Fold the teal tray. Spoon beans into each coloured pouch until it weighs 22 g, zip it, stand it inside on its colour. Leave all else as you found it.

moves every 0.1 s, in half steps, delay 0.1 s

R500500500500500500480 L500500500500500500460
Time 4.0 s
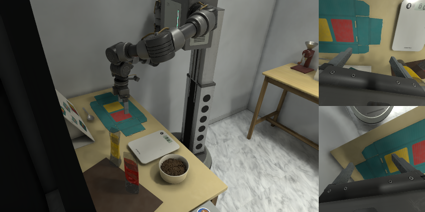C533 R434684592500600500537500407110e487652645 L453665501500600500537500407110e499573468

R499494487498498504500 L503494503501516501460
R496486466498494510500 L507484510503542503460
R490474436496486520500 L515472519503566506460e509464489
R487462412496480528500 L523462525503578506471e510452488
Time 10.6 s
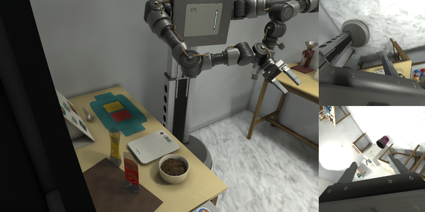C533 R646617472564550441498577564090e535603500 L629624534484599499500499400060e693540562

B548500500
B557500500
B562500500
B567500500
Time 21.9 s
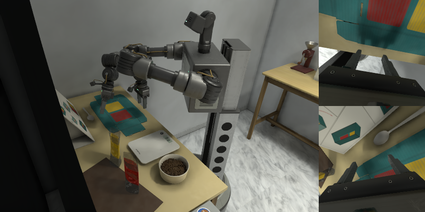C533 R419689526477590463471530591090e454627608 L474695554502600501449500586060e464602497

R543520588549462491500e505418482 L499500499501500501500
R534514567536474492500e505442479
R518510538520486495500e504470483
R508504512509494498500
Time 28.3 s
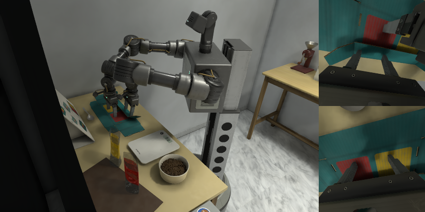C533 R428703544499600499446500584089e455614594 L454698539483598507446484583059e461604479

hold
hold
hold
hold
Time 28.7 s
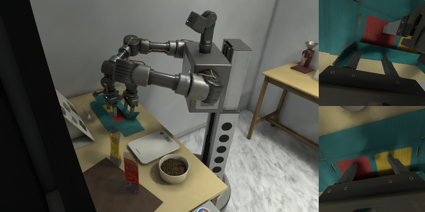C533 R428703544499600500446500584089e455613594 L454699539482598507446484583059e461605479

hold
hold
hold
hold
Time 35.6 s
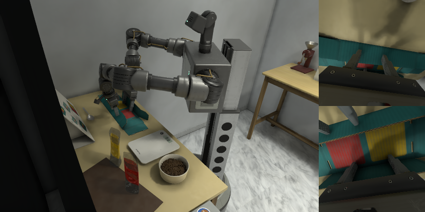C533 R449703560481597488447500585090e456610624 L434698538513597519448491585059e460612477

L514534512503498497500
L514534512
L512536510
hold
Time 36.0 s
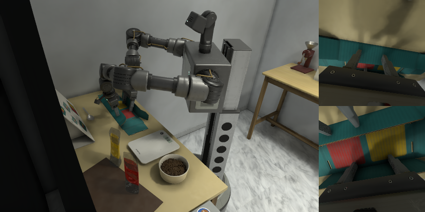C533 R449703560480597488447500585090e456610624 L435698538513598518448492585059e460612478

L512534510
hold
hold
hold
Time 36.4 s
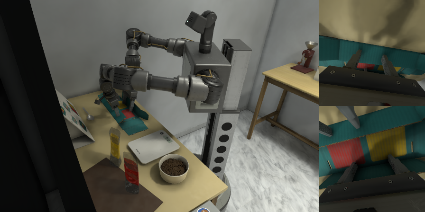C533 R449703560480597488447500585090e456610624 L435699539514597518448492585059e460612479

hold
hold
hold
hold
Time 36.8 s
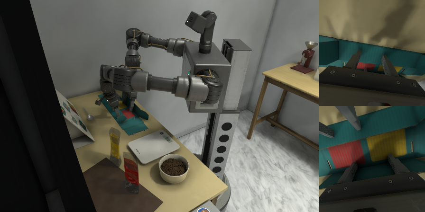C533 R449703560480597488447500585090e456610624 L436700539514597518448492585060e460613478

hold
hold
L501498501
L493474495
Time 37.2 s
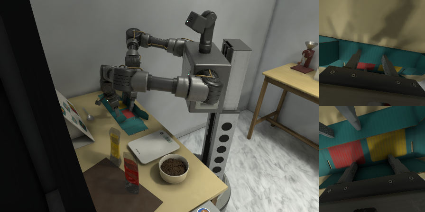C533 R449703560480597488447500585090e456610624 L436700539514597518448491585060e460613478

L482444486
L479426473503496497500
L485438448502494493500
L501464424499492487500e509470438
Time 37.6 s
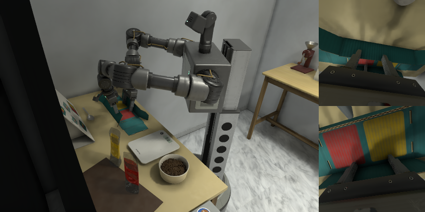C533 R449703560480597488447500585090e456610624 L434690536514597519448491585060e461607475

L512488400499488482500e510486418
L521498389498486480500e513492413
L524504386498486480500e517488414
L523508395498488480500e518490427
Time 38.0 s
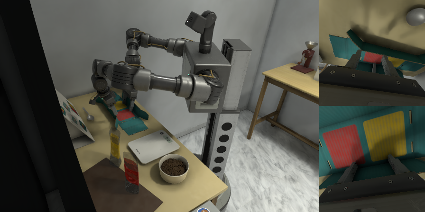C533 R449703560480597488447500585090e456610624 L436685519522595520441496581060e463603461

L518528416498490483500e513508443
L513552443499494487500e503530465
L506572471
L503576489
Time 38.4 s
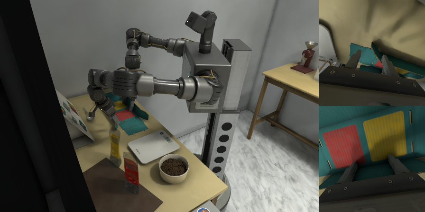C533 R449703560480597488447500585090e456610624 L441690501531593522435504576060e465605449

L516560494
L530536494
L540514496497498503500
L543508499497498506500
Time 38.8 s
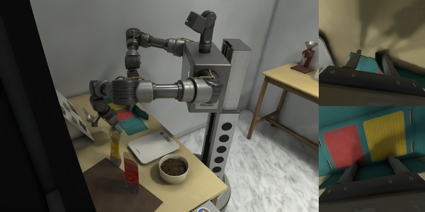C533 R449703560480597488447500585090e456610623 L444701499532592522435504576060e465612445

L538504506494500508500
L535504512494500511500
L527502521491500514500
L523502522491500514500
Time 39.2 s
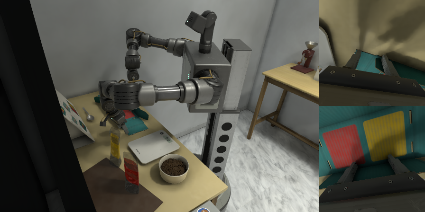C533 R449703560480597488447500585090e456610624 L453702500526595518435503576060e467612440

L519502526489502515500
L513502529489500515500
L507502534489500515500
L501504537489500515500
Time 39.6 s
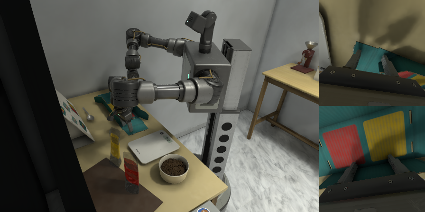C533 R449703560480597488447500585090e456610624 L457701505515598512434501575060e466611444

L495504537491502517500
L490502536489500518500e487484560
L480500540486500523500e488476576
L468500542483500526500
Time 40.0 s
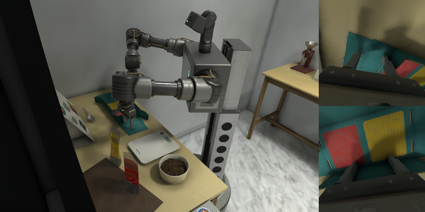C533 R449703560480597488447500585090e456610624 L457701512504600505434499575060e463609454

L456500535485500522500
L447500522489500515500
L444502510
L449502506498500504500
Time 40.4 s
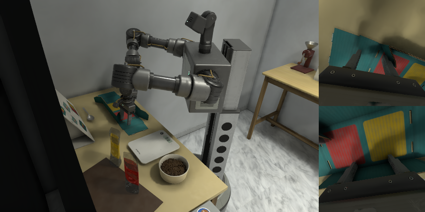C533 R449703560480597488447500585090e456610623 L450701519489599495434497575060e461605469

L466502501
L482502501
hold
hold
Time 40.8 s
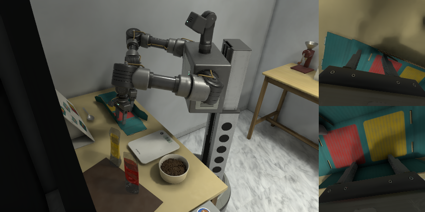C533 R449703560480597488449500586090e456610623 L444701520488599494435497576060e461606471

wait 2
L496500498
L504484496
L516462497e510452496
L527438497e519424497
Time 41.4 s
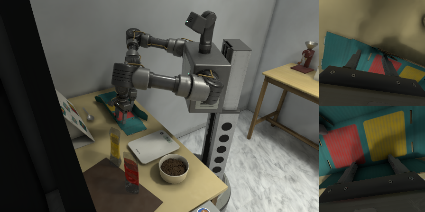C533 R449703560480597488449500586090e456610623 L445700520488599494435497576060e461605471

L529430496e522424494
L502446487
L466468477
L429490467
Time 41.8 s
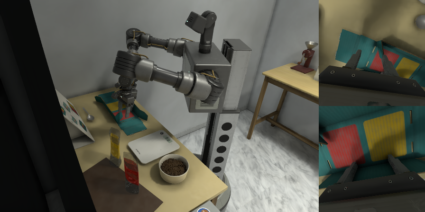C533 R449703560480597488449500586090e456610623 L449687519487599494435496576060e465592469

L417502465
L431522471
L453538481
L486548497
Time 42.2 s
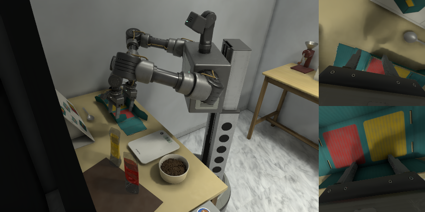C533 R449703560480597488449500586090e456610623 L436687513488599494434497575060e465593465

L512546510
L531530523
L536510524
L522480515e505476509
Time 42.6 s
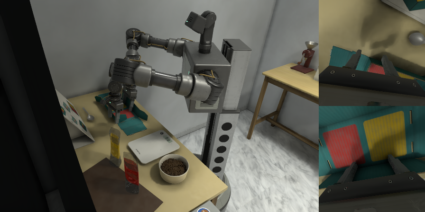C533 R449703560480597488449500586090e456610623 L437695514488599494434497575060e463599467

L508460506500502500500
L513452505500506500500
L533462510497512500500
L566480519497522500500
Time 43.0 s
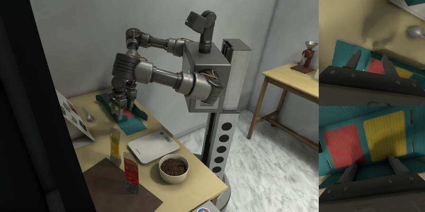C533 R449703560480597488449500586090e456610623 L441688516486599494435496576061e464593467

L599496526496534498500
L627512536495542494500
R496502501500500500500 L478498496500494500500
R494504503 L439498493
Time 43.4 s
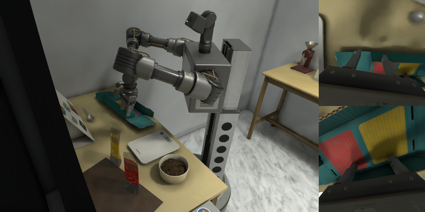C533 R451702560483598486445502583089e457610625 L454684518480598492447496585060e466588470

hold
L501504499
hold
L504498502500502500500
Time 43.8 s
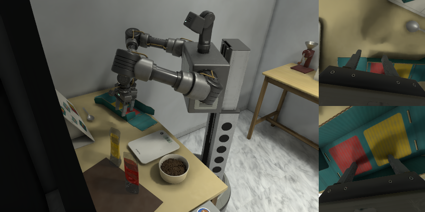C533 R450702560483598487445501584090e457610624 L446684516482598493440495580060e466590467

hold
hold
R496500498 L512502508e502490511
R492498497 L536498522e508472530
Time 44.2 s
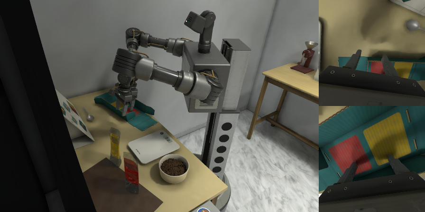C533 R450702561482598488446501584090e457609624 L446684517482598493441495580060e466590467

R487498495 L556498535e510466547
R486498497 L569500543
R489498497 L556518535
L533546519
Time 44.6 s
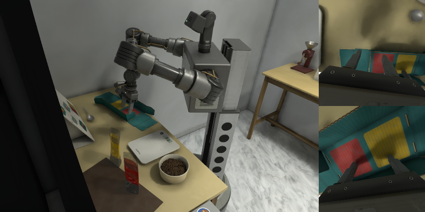C533 R448702560482598488446501584090e456609624 L456683523482598493441495580060e467584475

L511570503
L501580499
L490564495
L479538489
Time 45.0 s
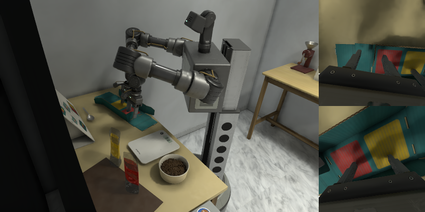C533 R447701560482598488446501584090e456609624 L460695525482598493441495580060e464593480

L468516483
L466506480e500500479
L464502481
L463500480
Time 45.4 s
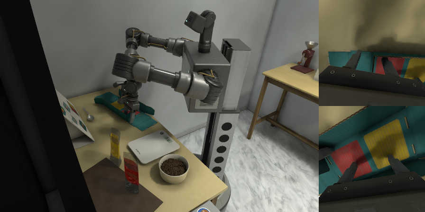C533 R447701560482598488446501584090e456609624 L455700522482598493441495580060e463598477

L464500481
L467502481
L475502485
L488500492
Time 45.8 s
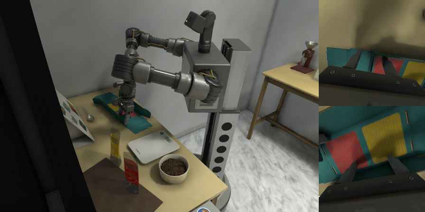C533 R447701560482598488446501584090e456609624 L447700518482598493441495580060e463598473

L500488500
L507468505
L512446508
L515430511
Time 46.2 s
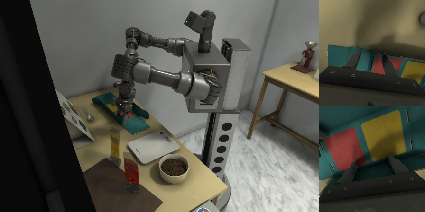C533 R447701560482598488446501584090e456609624 L446698518482598493441495580060e463596472

L515430511
L515440508
L511460506500500500500
L506480503
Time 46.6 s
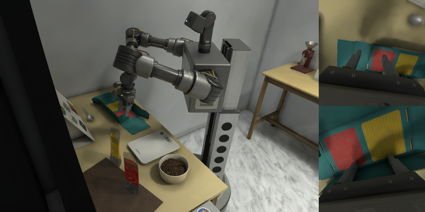C533 R447701560482598488446501584090e456609624 L449685520482598493441495580060e466587472

hold
hold
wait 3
L501500499
L503498500
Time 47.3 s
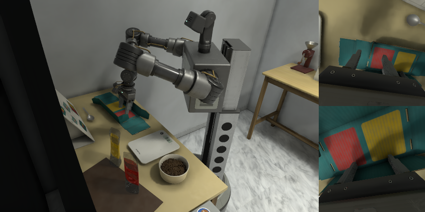C533 R447701560482598488446501584090e456609624 L450682520482598493441495581060e467585472

Le503492503
hold
hold
R500502500 L497502500503500497500
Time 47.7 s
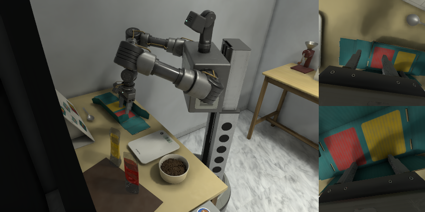C533 R447701560482598488446501584090e456609624 L450682520482598493441495581060e467584472

R492508500501492501500 L482506513516500482500
R484514501500484503500 L463508528530500467500
R486522502500486503500 L440512544540500458500
R491526502 L427514556539502459500
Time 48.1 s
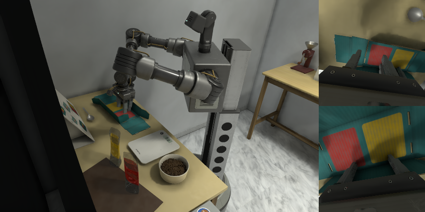C533 R445703560482597486440500580090e456610624 L446683524496600506440493580060e466588467

R497528503 L428514557527502473500
L441512545509500489500
L466506507494492503500
L490502463483484508500
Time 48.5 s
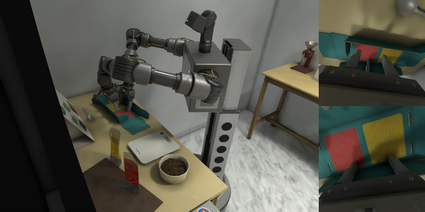C533 R445703559481597486440500580090e457611625 L434685533512597520439491579060e463598470

L506496424472474514500e513466472
L512496406467468517500e515458475
L511498411467470514500e512468481
L508508425473474511500e506484492
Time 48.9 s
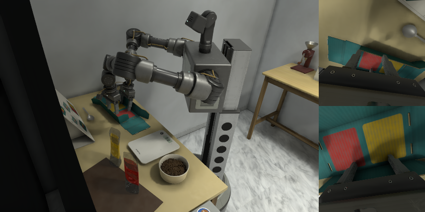C533 R445703559481597486440500580090e457611625 L436684518500600503426498567060e464593467

L504534456481484506500
L502556482
L511556506
L520538519
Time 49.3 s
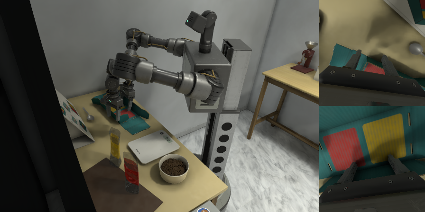C533 R445703559481597486440500580090e457611625 L437691511496600492420501560060e464594467

L528518528
L530504527
L515480513
L499458501
